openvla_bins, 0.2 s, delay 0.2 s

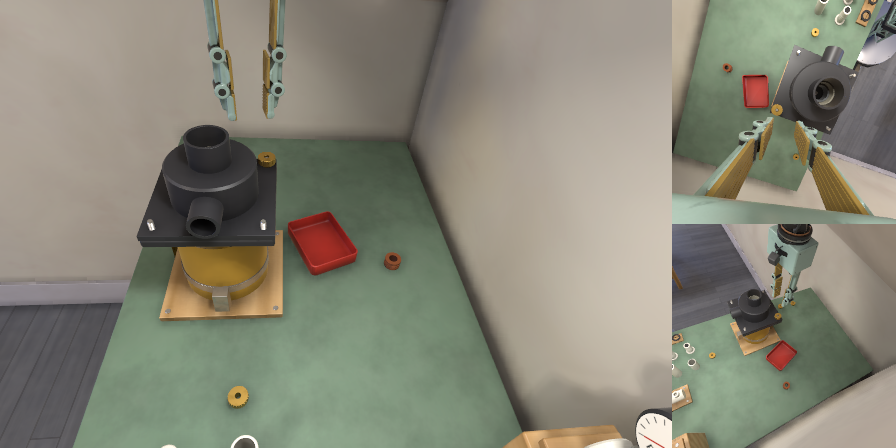R -130 -187 572, -11 72 69, -94 14 -30, 44. Camera 581, 9 -71 -70

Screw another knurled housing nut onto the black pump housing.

94 124 151 135 84 86 63
